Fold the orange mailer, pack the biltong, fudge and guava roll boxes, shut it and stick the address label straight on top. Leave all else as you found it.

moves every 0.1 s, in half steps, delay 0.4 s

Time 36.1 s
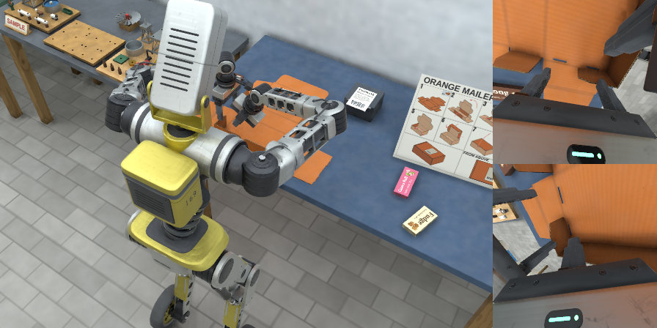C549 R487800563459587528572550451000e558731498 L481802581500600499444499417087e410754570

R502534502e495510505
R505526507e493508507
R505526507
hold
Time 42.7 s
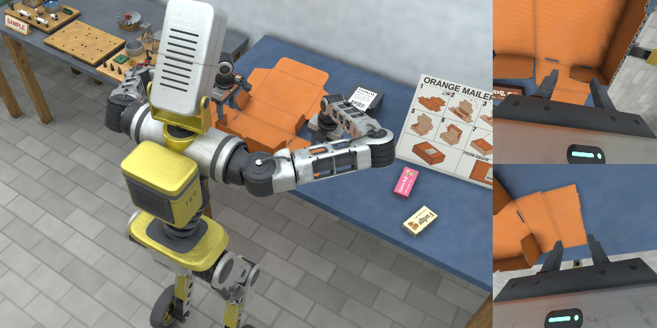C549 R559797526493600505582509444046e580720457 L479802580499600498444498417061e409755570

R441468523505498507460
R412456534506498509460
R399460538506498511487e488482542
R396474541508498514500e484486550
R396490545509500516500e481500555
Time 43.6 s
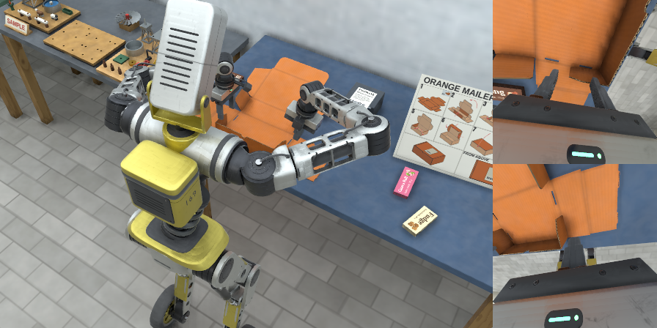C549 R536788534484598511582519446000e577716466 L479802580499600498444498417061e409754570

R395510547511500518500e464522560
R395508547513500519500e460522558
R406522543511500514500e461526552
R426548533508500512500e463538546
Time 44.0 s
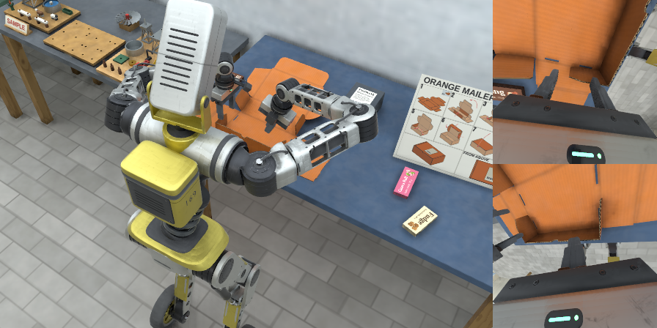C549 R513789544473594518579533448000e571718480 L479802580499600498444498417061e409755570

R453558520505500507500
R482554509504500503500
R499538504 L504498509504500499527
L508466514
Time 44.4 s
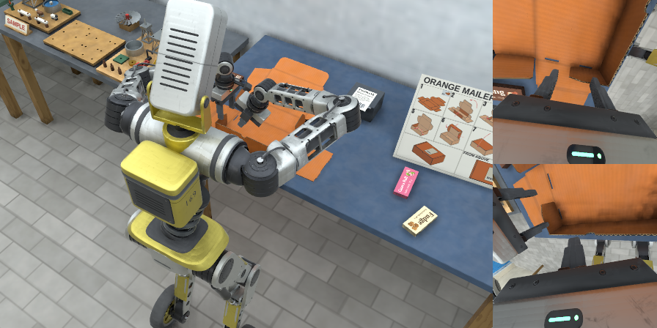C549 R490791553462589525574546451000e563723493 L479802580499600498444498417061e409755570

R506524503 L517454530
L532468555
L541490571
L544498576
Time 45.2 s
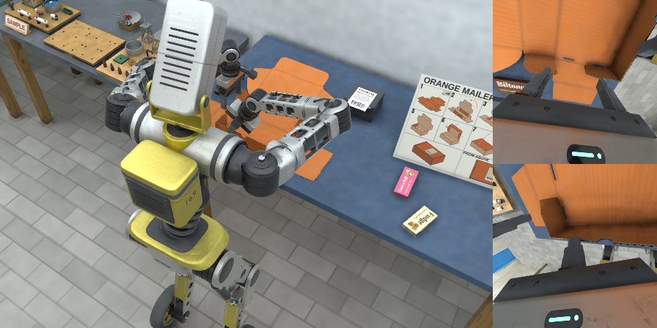C549 R483800556458586528572551453000e559729496 L485794590499600500444500417088e417749571

hold
hold
hold
hold
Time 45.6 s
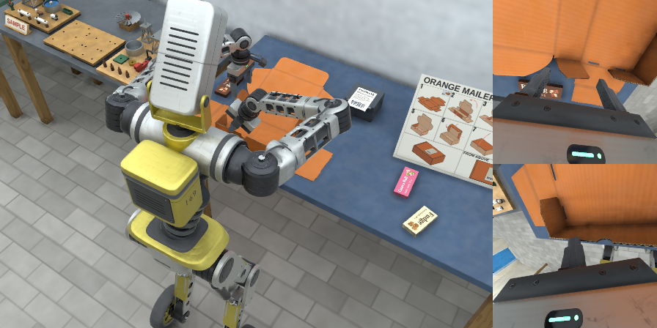C549 R483800556458586528572551453000e559729496 L494794605500600499445499417088e431745570

hold
L502504502
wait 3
L498536498
L495566493
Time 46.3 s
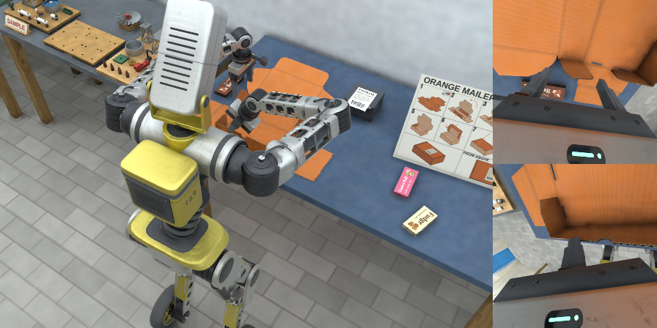C549 R483800556458586528572551453000e559729496 L494794606500600500445500417088e432744570

L492554490
L492524488
L489504486
L485494483e472498509
L481486474
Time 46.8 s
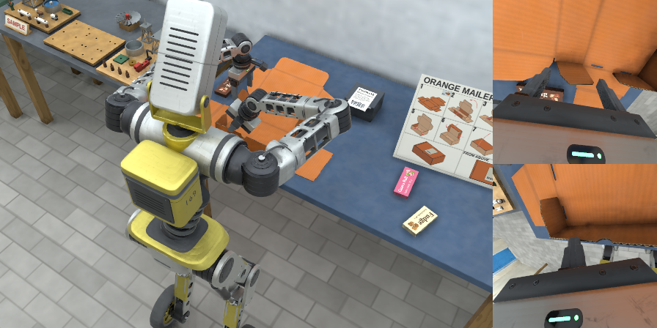C549 R483800556458586528572551453000e559729496 L494801604500600500445500417088e431748569

L476484465
L471488460
L470496457
L468504455
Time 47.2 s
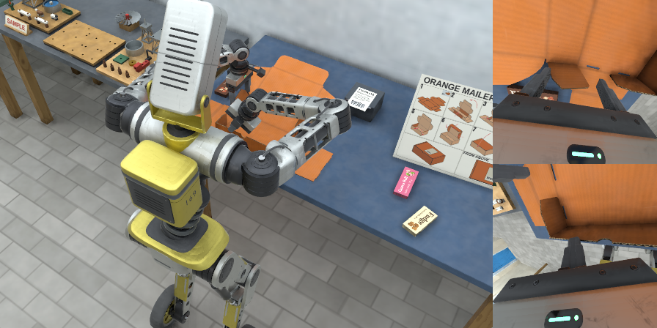C549 R483800556458586528572551453000e559730496 L491803601501600501445501417088e426750570

L470512455
L473520458
L477524463
L485520475
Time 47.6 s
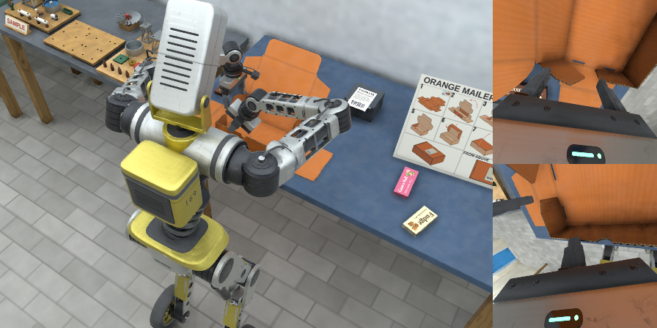C549 R483800556458586528572551453000e559730496 L486799592501600501445502417088e417751571

L492516488
hold
hold
hold
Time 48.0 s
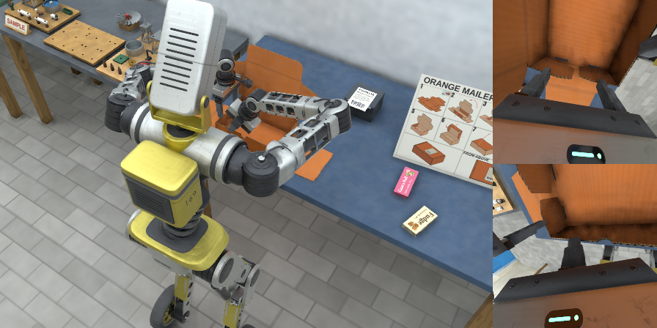C549 R483800556458586528572551453000e559730496 L480801583501600502445502417088e409754570

L496518497497500504487
L498520498497500504477
L502520502498500502500
L504520509
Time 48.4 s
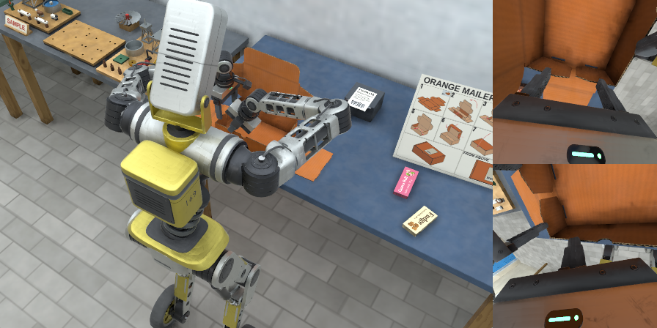C549 R483800555457586528572551453000e559730496 L480801583501600502445502417087e408754570

hold
hold
R515486497494502499500
R534452494494502497500
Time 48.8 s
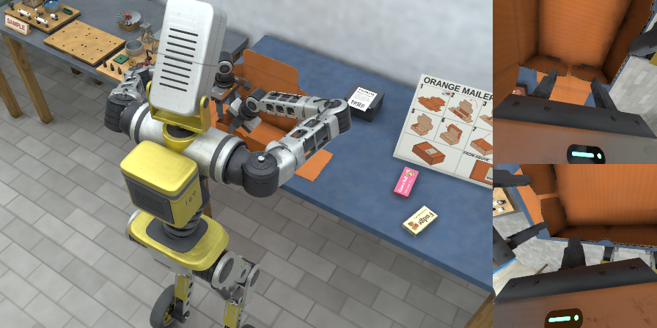C549 R484800556458586529572551453000e559730496 L479802581499600500445500417064e409754570

R563450488493502493500e531458465
R585474472490500486500e532462459
R596492466489500484500
R597498464487500483500
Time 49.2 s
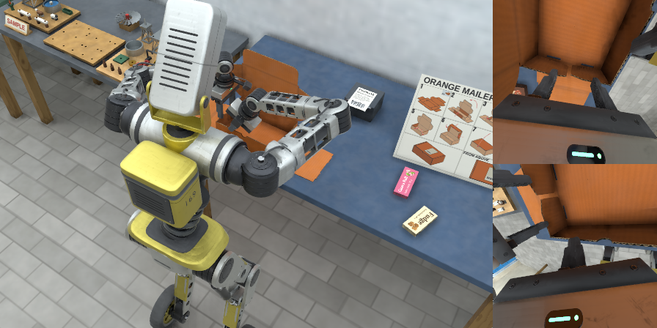C549 R485799556459587528572550452000e560729496 L479802582500600500445500417064e409754570

R597500464487500483500
R597500464489500484500e525482454
R597500462489500486500e524482452
R599500464489500486540
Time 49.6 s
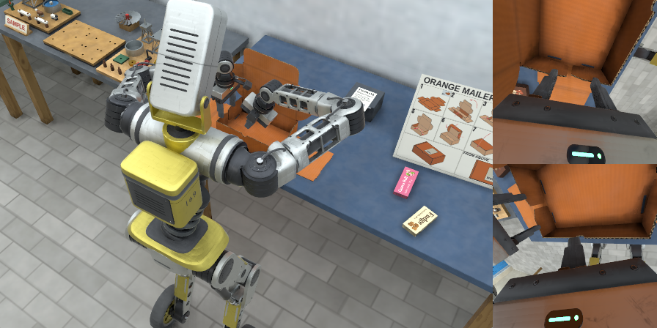C549 R501791550467591524575541449000e567722487 L479802582500600500445500417063e409754570

R598506466489500486540
R596510468489500486530
R596518470490500488500
R595524472492500490500e511502465
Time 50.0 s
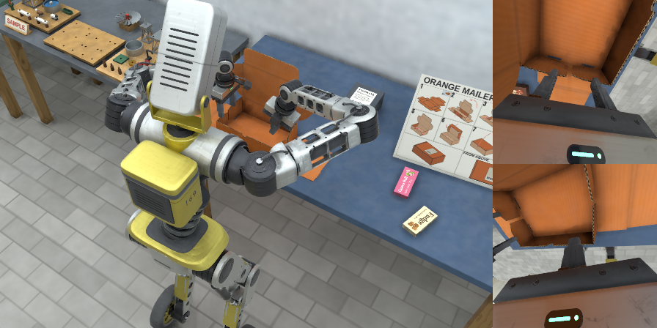C549 R522790542478596516579528446000e573718476 L479802582500600500445500417063e409754570

R593528473494500491500
R586526476496500491500
R554518486
R519508498498500498500
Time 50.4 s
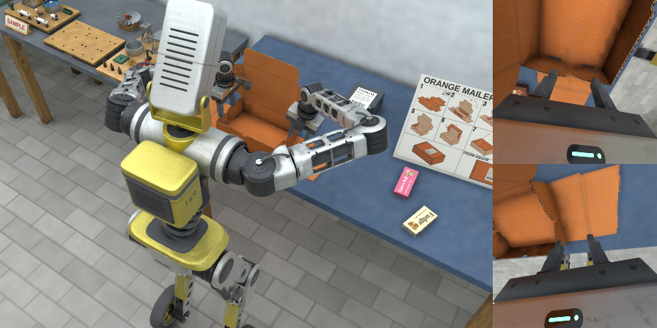C549 R543792534487599509582515444046e577718466 L479802582500600500445500417063e409754570

hold
hold
R502534502
R502566502
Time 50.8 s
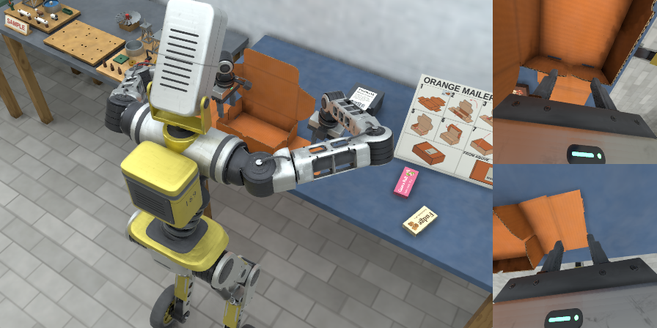C549 R560797529492600505582509444046e579720459 L479802582500600500445500417063e409754570

R502580502
R504574503e496526520
R502558502
R499538504
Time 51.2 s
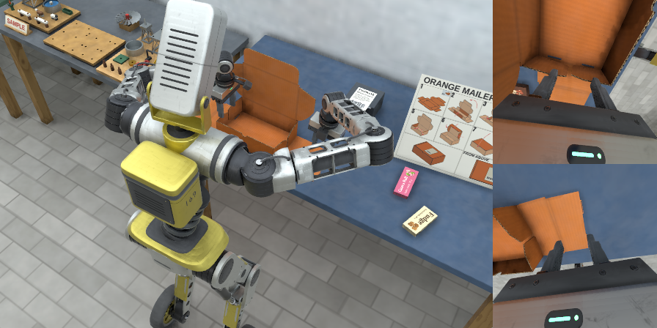C549 R560800529493600505582509444046e579721460 L479802582500600500445500417063e409754570

R497526504
R497518504
R497510506
R495504507
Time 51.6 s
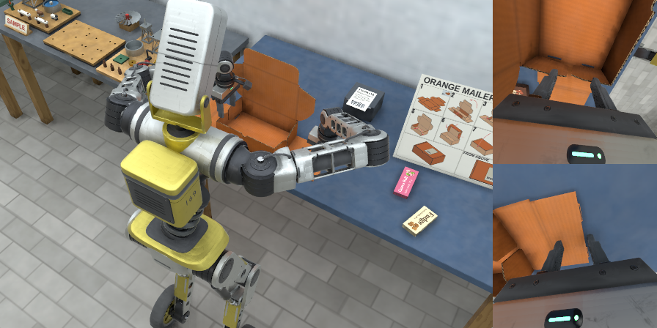C549 R561815529493600505582509444046e578727464 L479802582500600500445500417063e409754570

R490502508
R490502508
R493498507502500502500
R493490507503500505500
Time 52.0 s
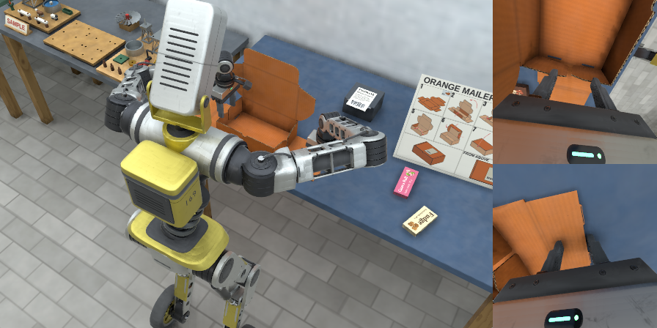C549 R560819529493600505582508444046e578729465 L479802582500600500445500417063e409754570

R490478508505500507500
R490468508506500509500
R486462511508500512500
R483458513508500514500
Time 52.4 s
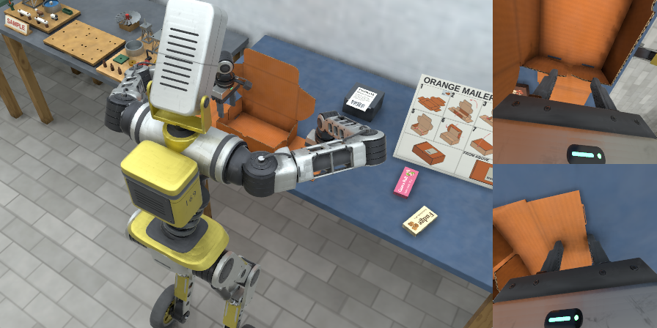C549 R559819530494600505582508443046e578729466 L479802582500600500445500417063e409754570

R476456518510498514500
R469456523511498516500
R462458529513500519500e501490494 Le498508498
R457466532513500519500
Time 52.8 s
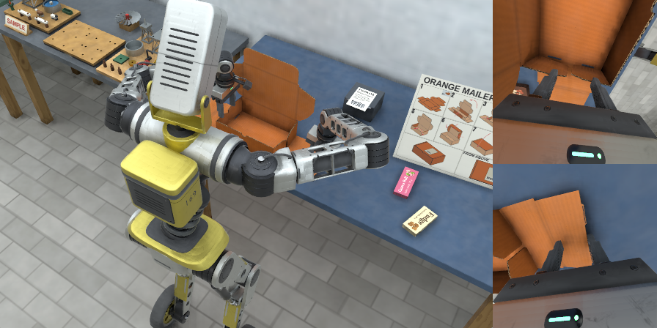C549 R559813530489599508581514443047e579728463 L479802582500600501445500417063e409754570

R453478534513498519500
R455490534513498519500
R459502531510500514500
R471508523
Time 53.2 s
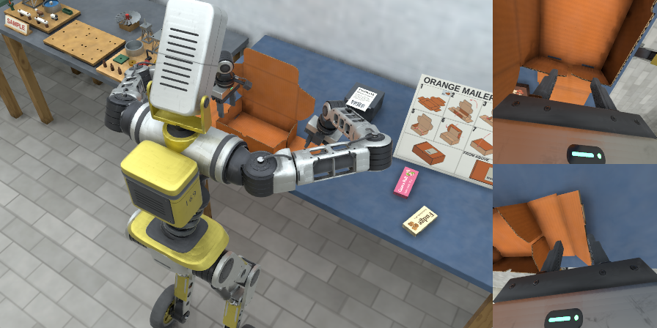C549 R554803534479597515579526445046e579725460 L479802582500600501445501417063e409754570

R502494502498500498500
R535480478492500490500
R556478462489500484500e506472471
R570490454488498479460e506478471
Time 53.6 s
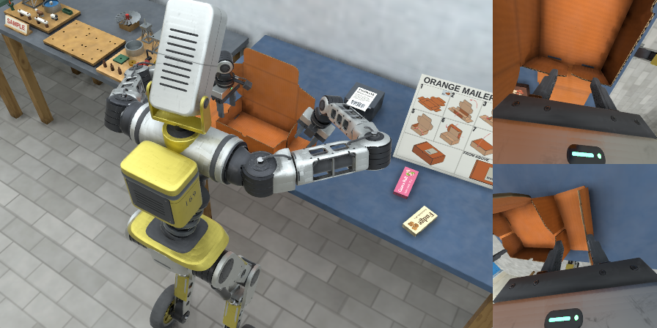C549 R545798540469592522576538448045e579726461 L479802582500600501445501417063e409754570

R579510450487498481460e504490466
R577524448489500486460e504498466 Le500506500
R549518467491502492488
R518506491
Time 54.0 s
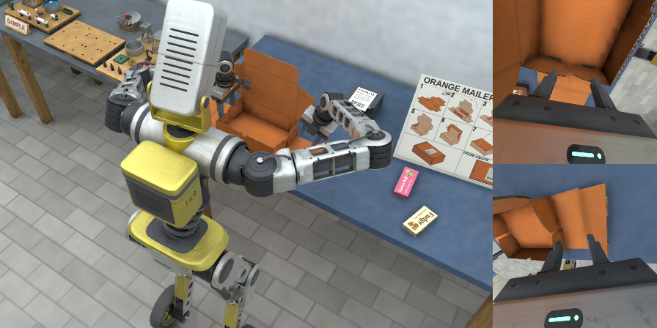C549 R550795536475595518578531446046e579723459 L479802582500600500445501417063e409754570

hold
hold
hold
hold
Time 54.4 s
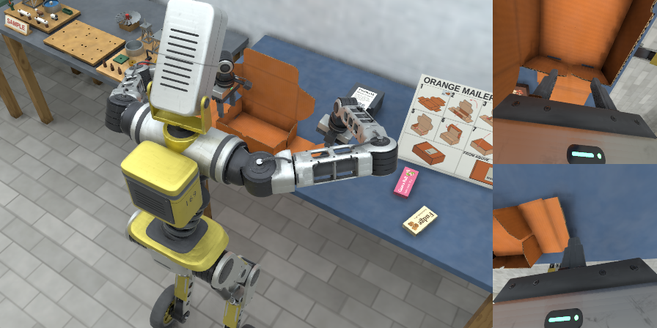C549 R565798526485598510581518444000e581722452 L480802582500600500445500417063e409753570

R497552506503500505500
R492600509506500509500
R488604510510500512500
R483574513510500512500
R481540515506500509500
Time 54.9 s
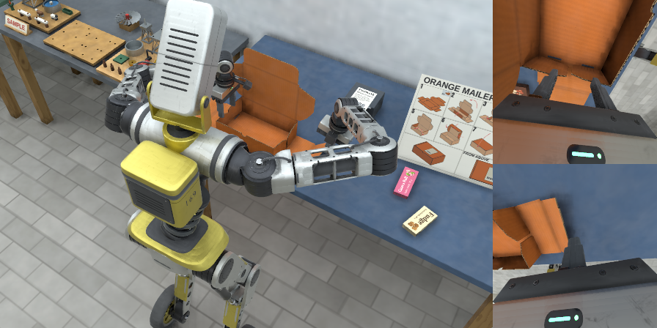C549 R565798526486598510581517444000e580722453 L480802582500600500445500417063e409753570

R483514515
R476500520e497496518
R464492526e495492527
R460490529e494488531
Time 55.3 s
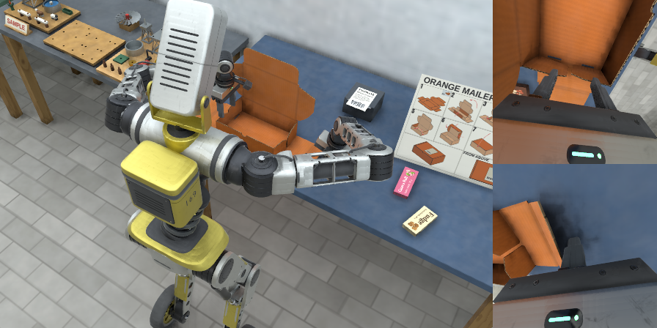C549 R562817528478596515579527445000e580732455 L480802582500600500445501417063e409753570

R460490529e492494533
R473482521 Le500504498
R485476513500500500510
R486470511504500503509e502484500
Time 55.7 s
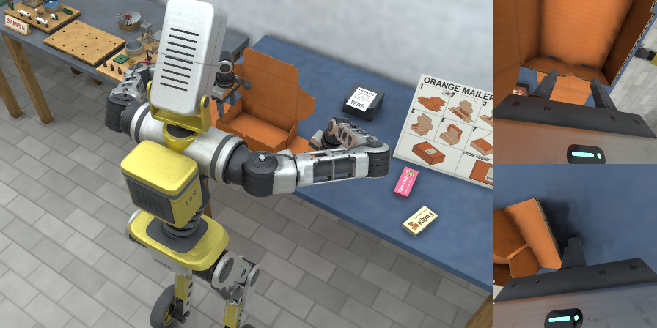C549 R557818532476596517579529446000e579732460 L480802582500600500445501417063e409753570

R479462516507500507520
R474462519510500514500
R471464521511498518527
R465472524513498519500
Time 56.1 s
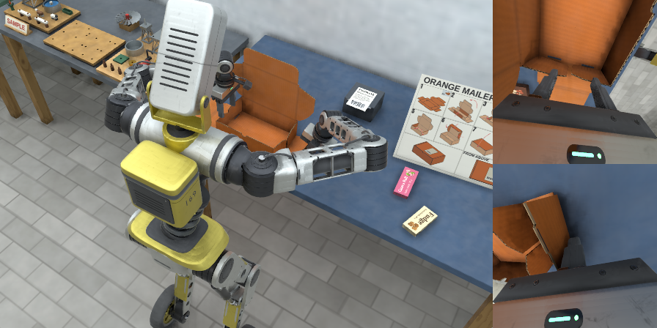C549 R551814536477596516579529445002e578731463 L480802582500600500445500417063e409753570

R458478529511500516508
R455484532509500506500
R457490534507500493500
R461496533506500479500
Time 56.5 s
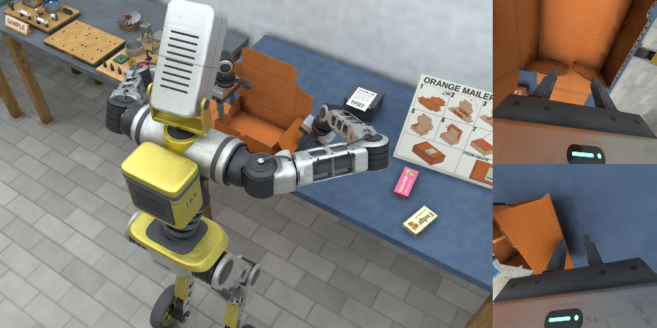C549 R547805539469592522576538447034e579729462 L480802583500600500445500417063e409754571

R467502532504502468504
R476512528505504462500
R479522526508504459503
R481534523509508453500
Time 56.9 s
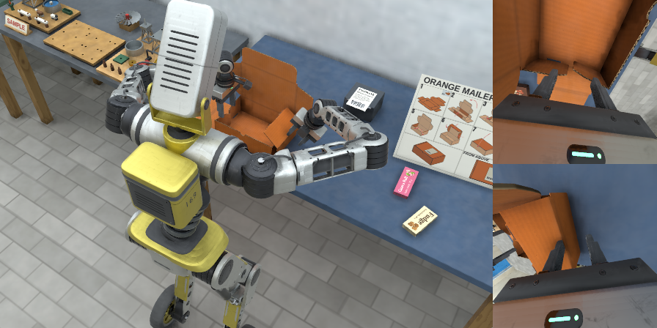C549 R538801545465589529574545451042e578729465 L480802583500600500445500417063e409754571

R488542520510512449504
R503540515512514449500
R512530511514514458500
R513528505509508475500
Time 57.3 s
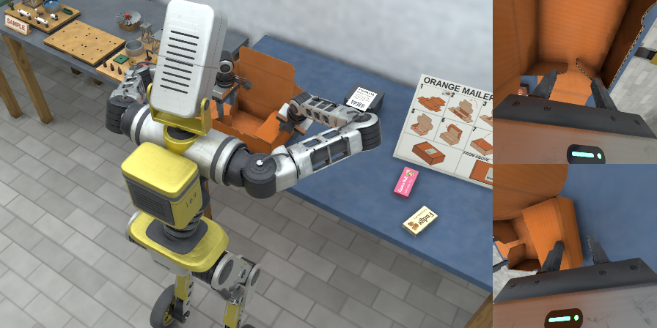C549 R533800551491593535583527451047e573721476 L479802583500600501445500417065e409754571

R512526500502504490491e491512513
R513522496e500506502
R511518496498500500483e500506500
R511514496
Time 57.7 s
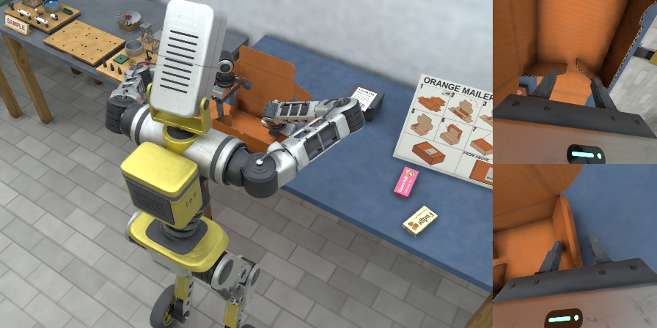C549 R531807555526586543583503444051e564723490 L479802582499600500445499417064e409754571

R513512494498502500491
R513512494
R513514494496502497495
R514518492
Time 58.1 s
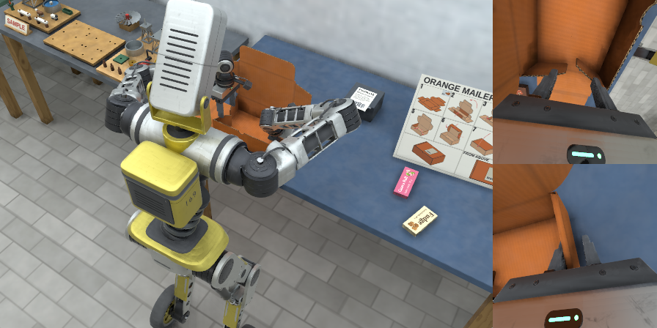C549 R532810555529584545583501444027e563725492 L479802582500600500445499417064e409753570

R514522492
R514526492
R513524494498504500496
R511518496
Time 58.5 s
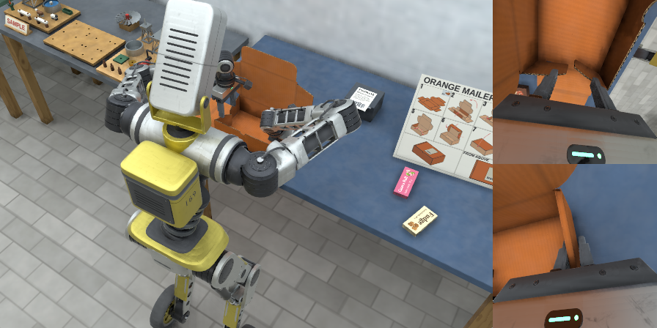C549 R533811554529584545583501444016e564726492 L480802582500600500445500417063e409753570

R516516493498502500494
R516516493
hold
R516516493
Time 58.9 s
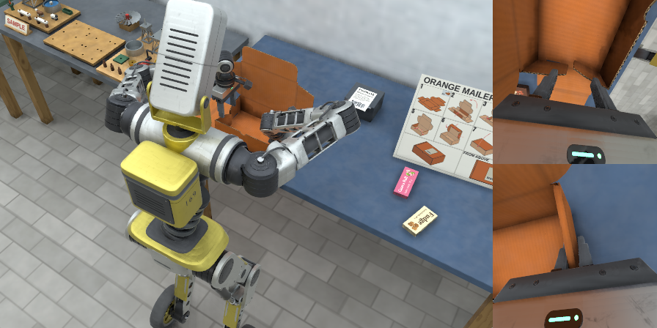C549 R533814554530584545583500444013e563728492 L480802582501600500445500417063e409753570

R516518493
R516522493
R516526493
R516532493
R516536493
R516538493
R516542493
